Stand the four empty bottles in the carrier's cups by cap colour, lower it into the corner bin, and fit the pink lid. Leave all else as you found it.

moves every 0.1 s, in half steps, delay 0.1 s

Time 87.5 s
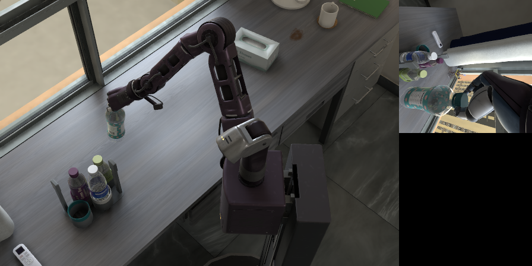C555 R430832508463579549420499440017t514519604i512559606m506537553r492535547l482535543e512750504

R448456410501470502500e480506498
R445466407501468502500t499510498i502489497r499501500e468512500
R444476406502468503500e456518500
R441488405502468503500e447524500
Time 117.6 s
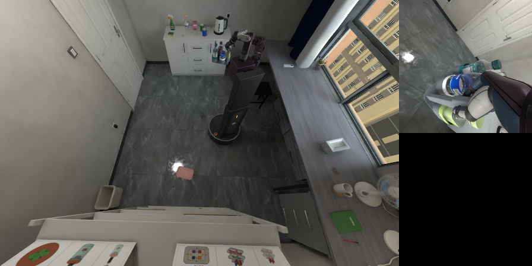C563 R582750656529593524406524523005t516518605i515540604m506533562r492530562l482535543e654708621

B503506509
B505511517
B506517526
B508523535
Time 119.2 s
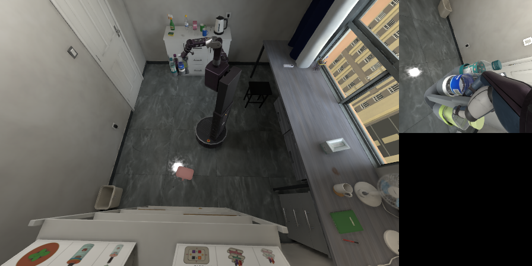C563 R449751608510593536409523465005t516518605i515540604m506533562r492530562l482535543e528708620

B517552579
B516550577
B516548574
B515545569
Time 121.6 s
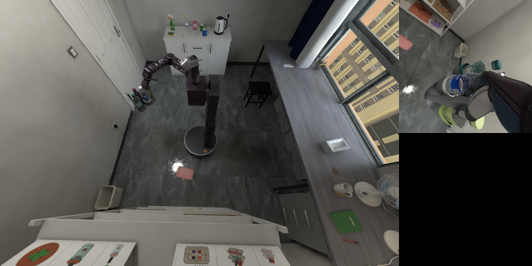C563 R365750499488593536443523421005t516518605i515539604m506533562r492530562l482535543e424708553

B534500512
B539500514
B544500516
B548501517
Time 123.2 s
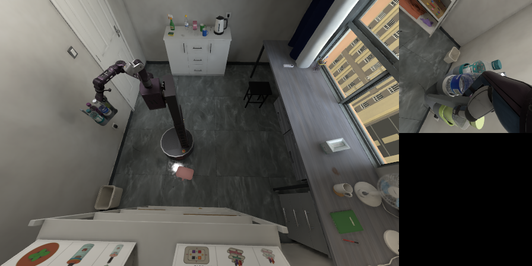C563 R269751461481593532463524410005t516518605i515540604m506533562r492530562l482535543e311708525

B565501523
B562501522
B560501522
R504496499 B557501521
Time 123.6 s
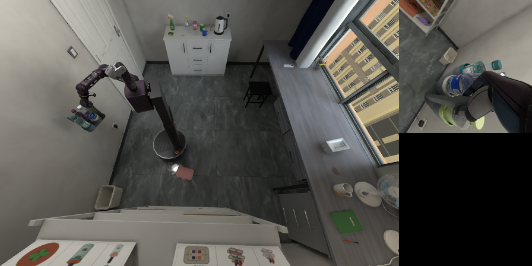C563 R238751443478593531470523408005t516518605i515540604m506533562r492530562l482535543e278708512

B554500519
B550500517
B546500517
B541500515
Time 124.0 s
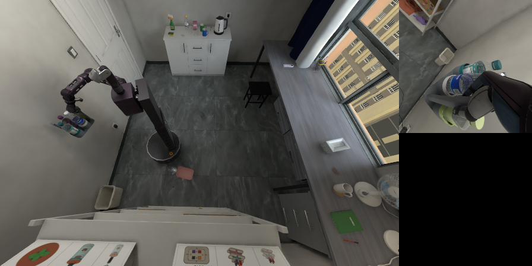C563 R218751429477593530475524406005t516518605i515540604m506533562r492530562l482535543e252708499

B537500513
B532501511
B527500510
B521500508
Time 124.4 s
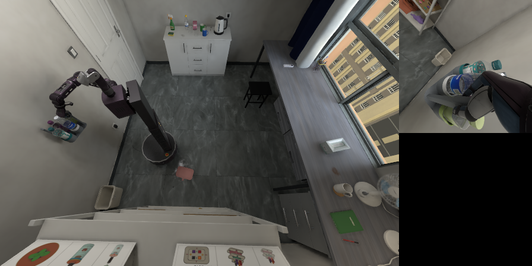C563 R202751417475593528479523405005t516518605i515540604m506533562r492530562l482535543e234708489

B516500506
B510500503
Rm499501502r500499504 B505500501
Rm499501503r500500504 B503503502
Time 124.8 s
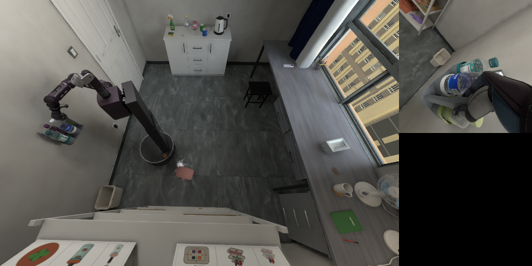C563 R194751411475593528481524405006t515517605i515538604m506532562r492531563l482535543e226708485

Rm499501504 B506510505
Rm499500504 B512518508
Rm499499503r500498503 B518526512
Rm500497501r501497501 B523534515
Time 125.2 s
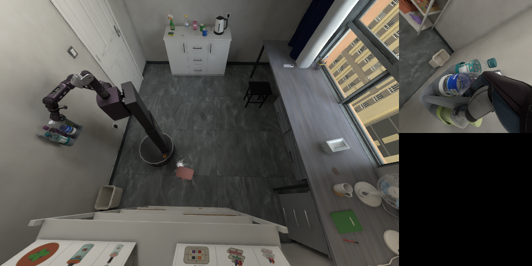C563 R194750405474593527483523404007t515517605i515538604m505535565r492532564l482535543e224708478

B527541518
B530546521
B533550523
Rm501499498r500498502 B535554524
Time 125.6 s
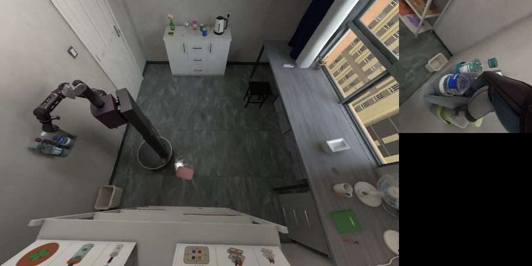C563 R192751377473593526488523404006t516517605i515538604m505534565r492532564l482535543e218708452

Rm502498496r500498503 B536556525
Rm502497495 B538558527
Rm502497495r500498502 B538557526
Rm501496497r500498502 B536555525
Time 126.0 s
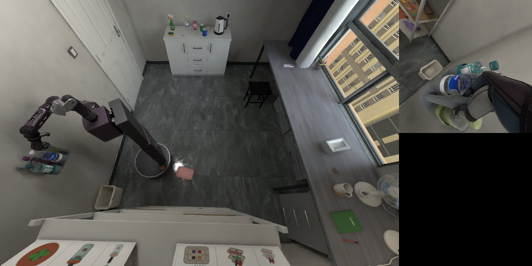C563 R191751338471593524495523403006t516517605i515538604m506533562r492531564l482535543e212708415

Rm499497500r500498502 B534552524
Rm498498503 B532549523
B529544520
B525538517
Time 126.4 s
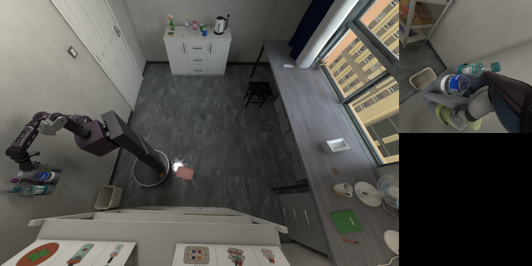C563 R194751300469593522502524403006t516517605i515538604m506532561r492530565l482535543e209708380

B521531514
B516523511
B510515507
B504507503
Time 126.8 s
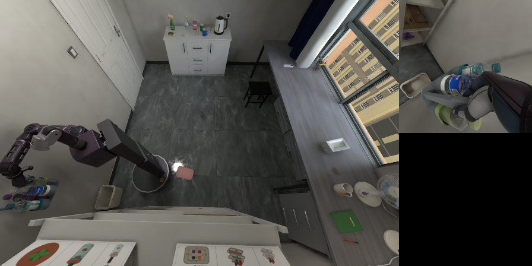C563 R196751279468593521506524403006t517517605i515538604m505533562r492530565l482535543e208708358

hold
hold
hold
hold
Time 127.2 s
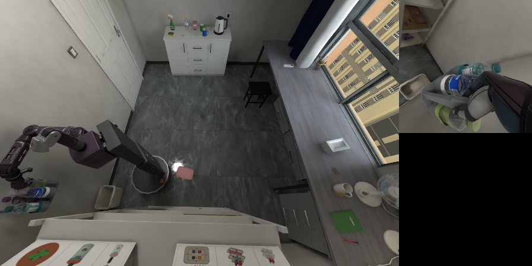C563 R197750276468593520507523403006t517517605i515538604m505533562r492530565l482535543e209708355

hold
hold
hold
hold
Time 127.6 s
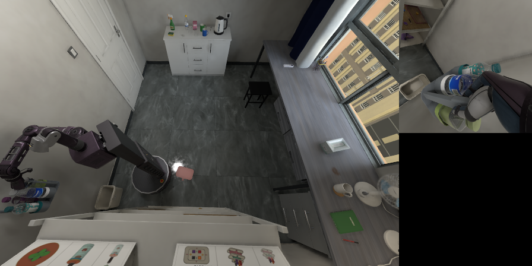C563 R197751275468593520507524403006t517517605i515538604m505533562r492530565l482535543e208708355

hold
hold
R504498499
R504502499
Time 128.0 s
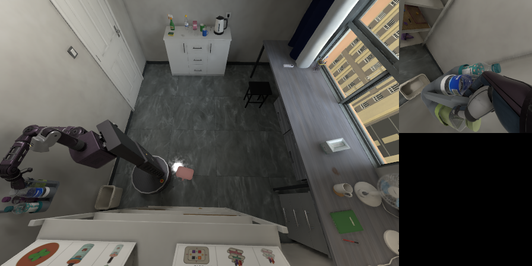C563 R197751275468593520507523403006t517517605i515538604m505533562r492530565l482535543e208708355

R504508501e500512500
R504514501e500520500
R504522501e500526500
R504528499e500530500
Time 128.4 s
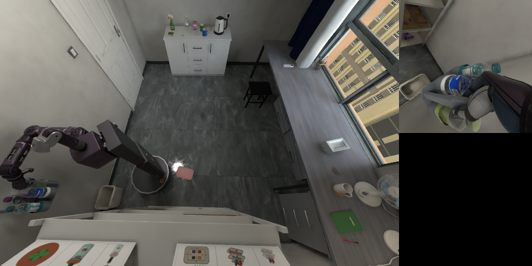C563 R197753275468593520507524403006t517517605i515538604m505533562r492530565l482535543e208710355

R504536499e500536500
R504542499e500542500
R502546499e500544500
R502542500e500546500
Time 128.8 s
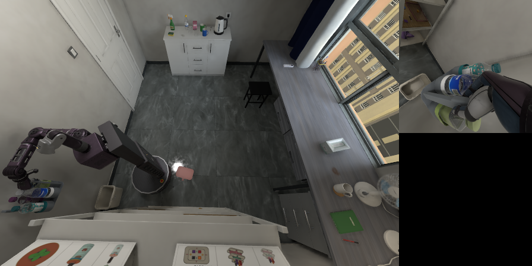C563 R197759275468593520507523403006t517517605i515538604m505533562r492530565l482535543e208717355

R504542501e500546500
R504540501e500546500
R504540499e500544500
R504538499e500542500
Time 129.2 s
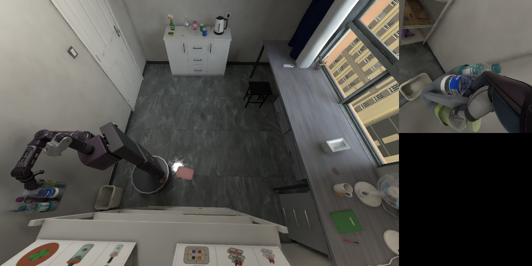C563 R197770275468593520507524403006t517517605i515538604m505533562r492530565l482535543e208727355

R504536499e500540500
R504536501e502538500
R502542500e502542500
R502544500e500548500
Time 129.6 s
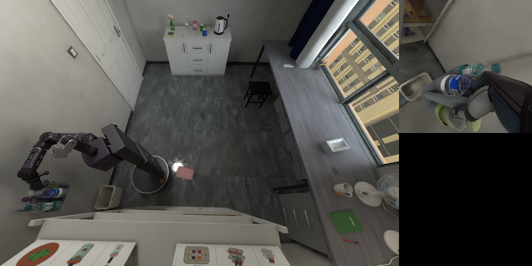C563 R197777275468593520507524403006t517517605i515538604m505533562r492530565l482535543e208735355

R502542499e500548500
R504542499e500548500
R504544499e500548500
R504542501e500546500
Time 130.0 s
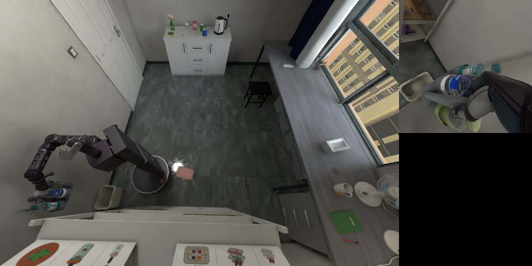C563 R197788275468593520507523403006t517517605i515538604m505533562r492530565l482535543e208745355

R504540501e500544500
R504538501e500544500
R502538499e500542500
R502540499e500542500
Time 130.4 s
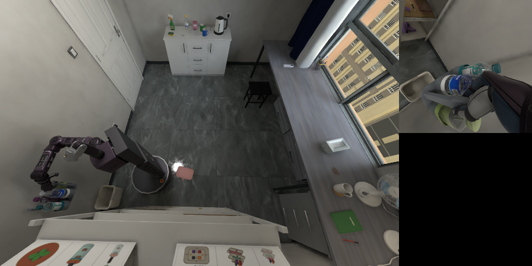C563 R197797275468593520507524403006t517517605i515538604m505533562r492530565l482535543e208754355

R502540499e500540500
R504536501e502538500
R504538501e500544500
R504540501e500546500
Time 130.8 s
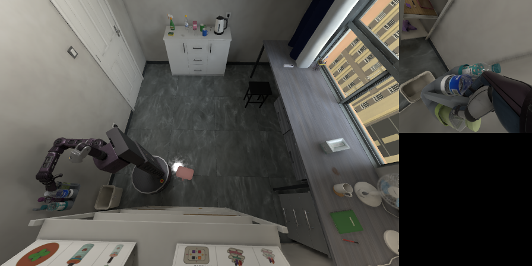C563 R197805275468593520507524403006t517517605i515538604m505533562r492530565l482535543e208762355

R502542500e500544500
R502538499e500540500
R502534499e500538500
R504534499e500538500
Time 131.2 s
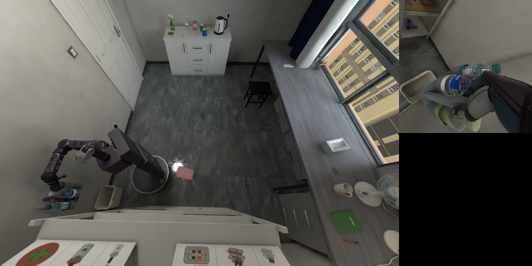C563 R197814275468593520507524403006t517517605i515538604m505533562r492530565l482535543e208771355

R504534501e502538500
R504538501e502542500
R502544500e500548500
R502542499e500546500
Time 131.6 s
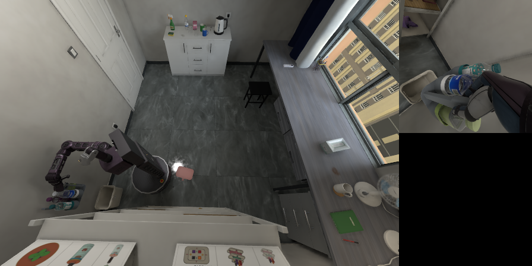C563 R197821275468593520507523403006t517517605i515538604m505533562r492530565l482535543e208778355

R502542499e500546500
R504542499e500546500
R504542501e500546500
R502540500e500544500
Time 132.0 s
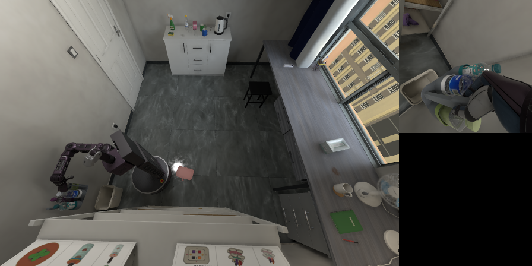C563 R197831275468593520507524403006t517517605i515538604m505533562r492530565l482535543e208788355

R502538500e500544500
R502540500e500544500
R502540499e500542500
R502538499e500540500
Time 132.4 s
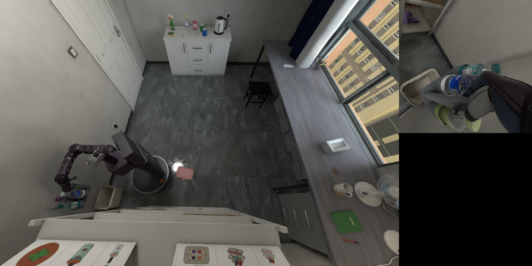C563 R197840275468593520507524403006t517517605i515538604m505533562r492530565l482535543e208797355

R502534499e500538500
R504530501e502534500
R504524501e502532500
R502516500e500530500
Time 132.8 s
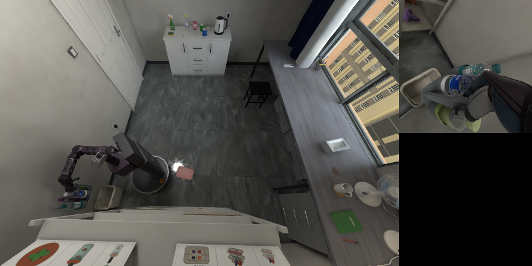C563 R197847275468593520507523403006t517517605i515538604m505533562r492530565l482535543e208804355

R502508500e500516500
R502502499
hold
hold
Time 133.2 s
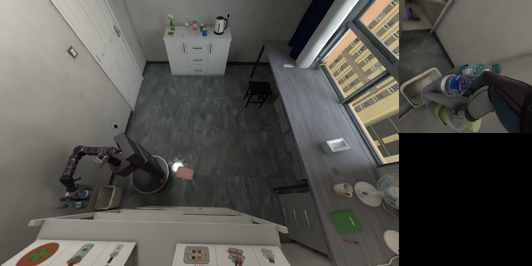C563 R197850275468593520507524403006t517517605i515538604m505533562r492530565l482535543e208808355

hold
hold
R502502500
R502512500e500516500
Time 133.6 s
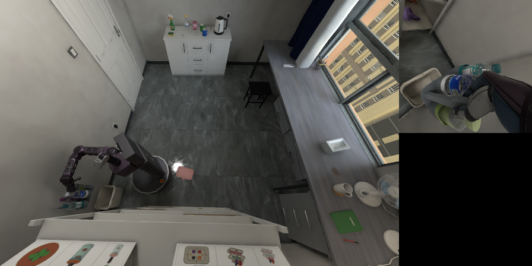C563 R197850275468593520507523403006t517517605i515538604m505533562r492530565l482535543e208808355

R502522500e500526500
R502532499e500536500
R502538499e500540500
R504548499e500548500
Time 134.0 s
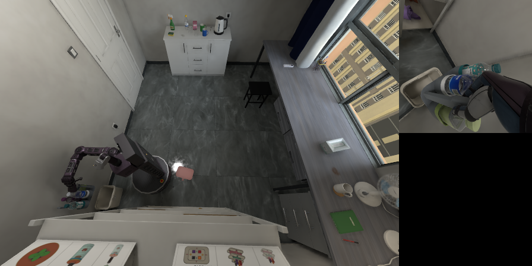C563 R197855275468593520507523403006t517517605i515538604m505533562r492530565l482535543e208812355

R502552500e500552500
R502550500e500550500
R502548500e500548500
R502544500e500546500
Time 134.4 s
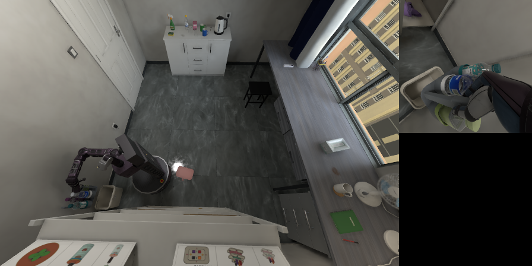C563 R197864275468593520507524403006t517517605i515538604m505533562r492530565l482535543e208823355

R502544500e500546500
R502544500e500548500
R502544499e500548500
R502540499e500546500
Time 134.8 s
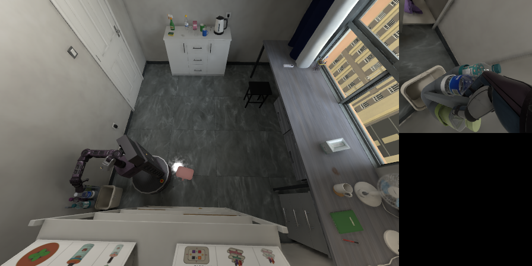C563 R197876275468593520507524403006t517517605i515538604m505533562r492530565l482535543e208832355

R502542499e500546500
R504540501e500546500
R504542501e500546500
R502538500e500544500
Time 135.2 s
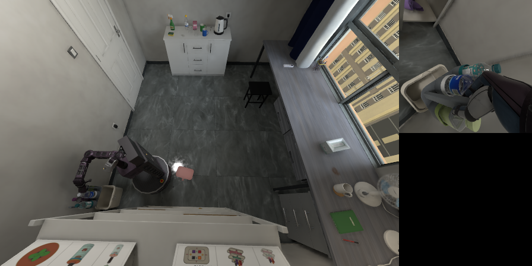C563 R197885275468593520507524403006t517517605i515538604m505533562r492530565l482535543e208841355

R502540500e500544500
R502538500e500542500
R502538500e500540500
R502536499e500538500
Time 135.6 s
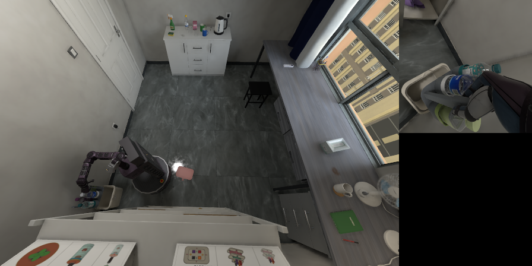C563 R197894275468593520507524403006t517517605i515538604m505533562r492530565l482535543e208850355

R502534499e500538500
R502532499e500538500
R500532500e500538500
R500534500e500538500
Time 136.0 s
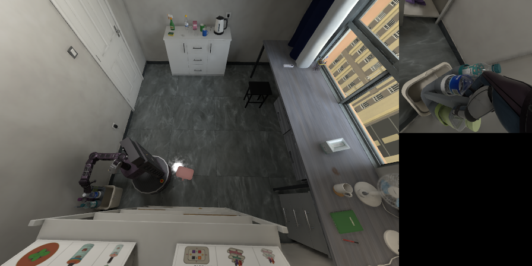C563 R197901275468593520507523403006t517517605i515538604m505533562r492530565l482535543e208858355

R502534500e500536500
R502532500e502534500
R502530500e502536500
R502526500e500536498
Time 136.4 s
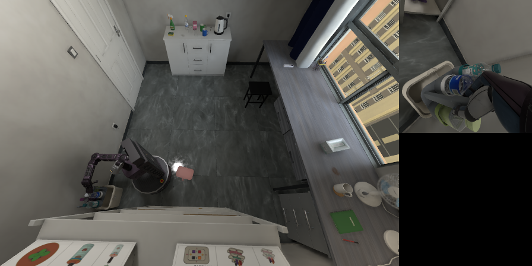C563 R197909275468593520507524403006t517517605i515538604m505533562r492530565l482535543e208865355

R502520500e500530500
R502508499
hold
hold
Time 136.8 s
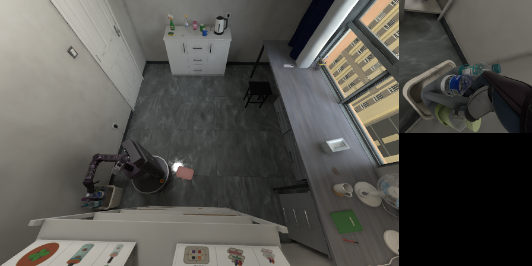C563 R197913275468593520507524403006t517517605i515538604m505533562r492530565l482535543e208871355

hold
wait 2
R504500501
R508508502497498503500
R513514505497496505500
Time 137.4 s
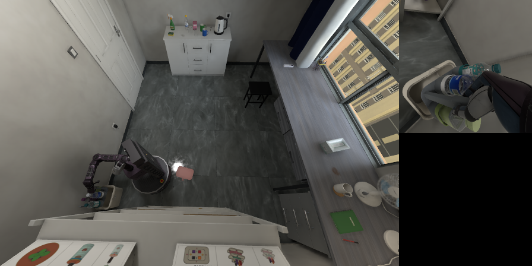C563 R198913275468593520507523403006t517517605i515538604m505533562r492530565l482535543e208871355

R519524507496494509500
R521532507493494511500
R521540507494494509500
R517540506496496507500
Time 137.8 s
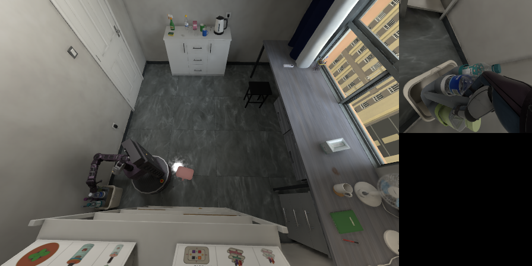C563 R200918276463591517509522403006t517517605i515538604m505533562r492530565l482535543e209874357

R509536504
R504528501
R502516500
R502506499
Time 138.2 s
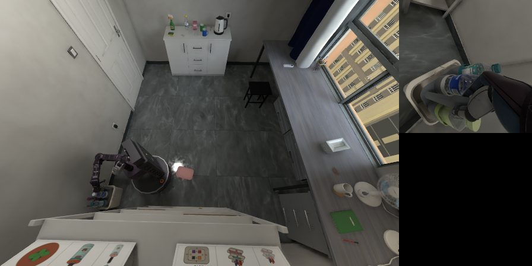C563 R202926277460590515510521403006t517517605i515538604m505533562r492530565l482535543e209878359

hold
hold
hold
hold
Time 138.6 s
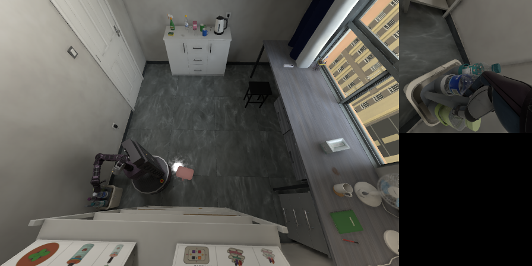C563 R202927277460590515510521403006t517517605i515538604m505533562r492530565l482535543e209878359

hold
R500496500
hold
R500498500
R500498500
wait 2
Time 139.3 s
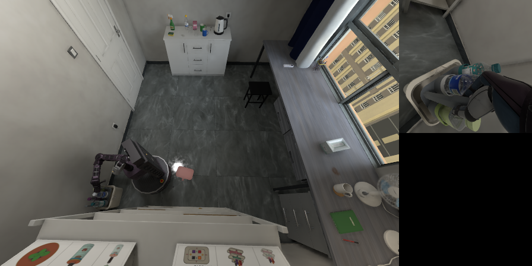C563 R202927277460590515510521403006t517517605i515538604m505533562r492530565l482535543e209878359

R502504499498500501500
R502512499
R502522499
R502528500
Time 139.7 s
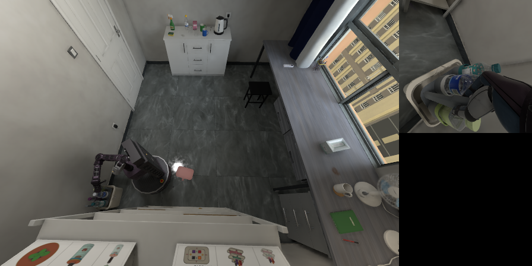C563 R202929277460590515510521403006t517517605i515538604m505533562r492530565l482535543e209879359

R502538500
R502548500
R502564499497500503500e503528497
R502576499
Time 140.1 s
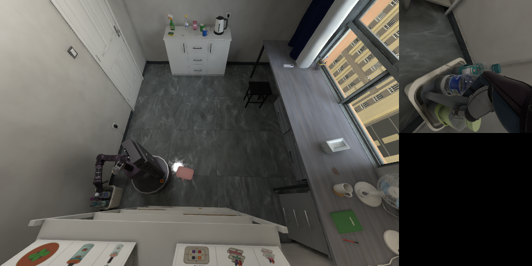C563 R202938277460590515510521403006t517517605i515538604m505533562r492530565l482535543e209883358

R502582500498500501500
R502582500
R500582500
R498584500498500500500
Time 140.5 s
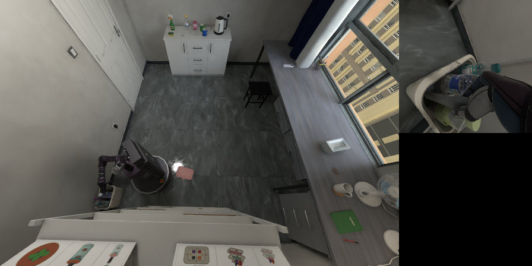C563 R202955277460590515510521403006t517517605i515538604m505533562r492530565l482535543e210891357

R496584499499500498500
R496582501497500497500
R494582500497500497500
R494580500497500497500e511534480
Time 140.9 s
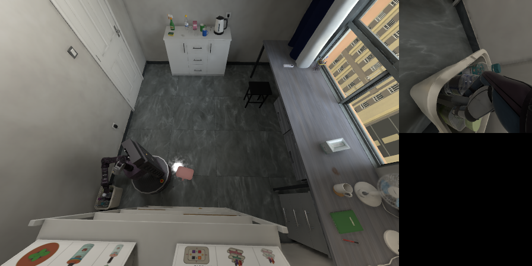C563 R201973277462591515510520403006t517517605i515538604m505533562r492530565l482535543e213900354

R494570499499500498500e512530478
R494554499
R498530500498500500500
hold
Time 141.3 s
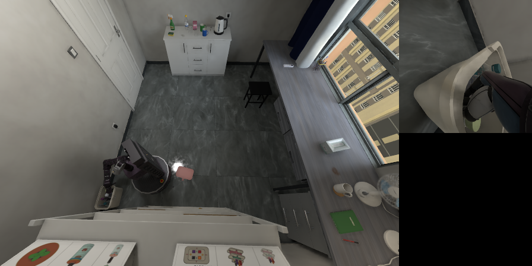C563 R200986277464592515511521403006t517517605i515538604m505533562r492530565l482535543e215907350

hold
hold
R500500500
R500504500
R500508500
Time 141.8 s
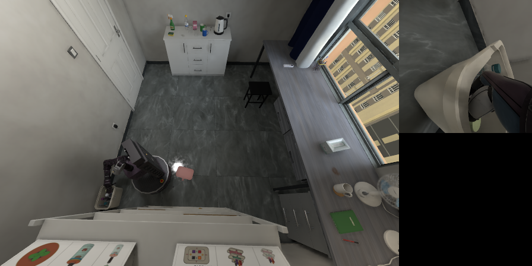C563 R200988277464592515511520403006t517517605i515538604m505533562r492530565l482535543e215907350

R500508500498500501500
R500510500
R500508498
R500508498
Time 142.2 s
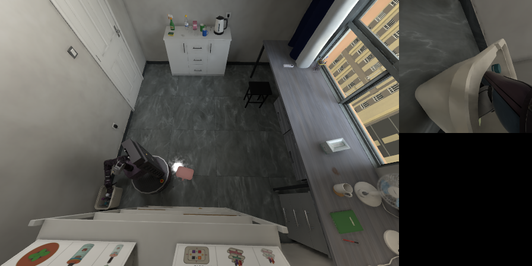C563 R200990277464592515511520403006t517517605i515538604m505533562r492530565l482535543e216909349

R500508500
R500508500
R500496500
hold
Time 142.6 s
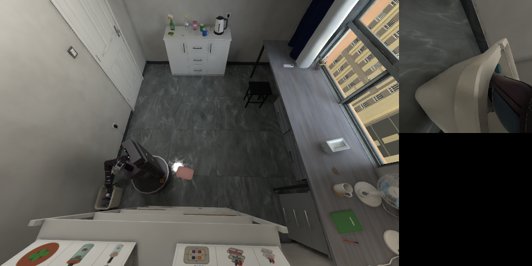C563 R200992277464592515511520403006t517517605i515538604m505533562r492530564l482535543e217910348

hold
hold
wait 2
R500498500500500500500t497521495i502489494m501500501r500500501
Rt499507499i501496498m500500501r500500501
